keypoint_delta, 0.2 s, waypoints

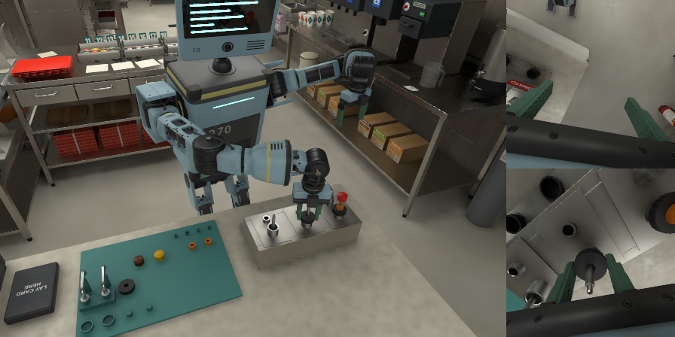R 189 762 762, 0 100 0, 100 0 -3, 45. L 384 609 1130, 0 100 0, 84 0 54, 110. Base. Camera 906, 1 60 80, 100 -2 0

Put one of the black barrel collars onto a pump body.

R500504500517500525483500475 L500500500 B500500500
